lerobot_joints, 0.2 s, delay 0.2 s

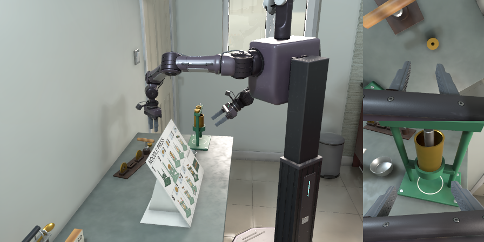R joints 80 24 -128 114 9 -31 -100, 381 124 138, 36 74 -57, 90 -44 0, 93. L joints 94 50 -122 67 -63 13 22, 545 425 113, 0 0 -100, 100 6 0, 42. Torso joints 851. Base. Camera -1018 1195 809, 80 -49 -36, -53 -85 -3
{"right_j1.pos": 80.0, "right_j2.pos": 23.9, "right_j3.pos": -127.8, "right_j4.pos": 114.4, "right_j5.pos": 8.8, "right_j6.pos": -30.9, "right_j7.pos": -100.0, "right_grip.pos": 84, "left_j1.pos": 93.9, "left_j2.pos": 50.1, "left_j3.pos": -122.1, "left_j4.pos": 66.6, "left_j5.pos": -63.4, "left_j6.pos": 13.4, "left_j7.pos": 22.4, "left_grip.pos": 39, "t1.pos": 851.0, "forward.pos": 0.0, "left.pos": 0.0, "turn_left.pos": 0.0}

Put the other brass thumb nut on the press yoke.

{"right_j1.pos": 80.0, "right_j2.pos": 24.0, "right_j3.pos": -127.9, "right_j4.pos": 114.5, "right_j5.pos": 8.9, "right_j6.pos": -30.9, "right_j7.pos": -100.1, "right_grip.pos": 84, "left_j1.pos": 85.0, "left_j2.pos": 44.5, "left_j3.pos": -118.3, "left_j4.pos": 51.7, "left_j5.pos": -61.5, "left_j6.pos": 15.7, "left_j7.pos": 36.6, "left_grip.pos": 39, "t1.pos": 851.0, "forward.pos": 0.0, "left.pos": 0.1, "turn_left.pos": 0.0}
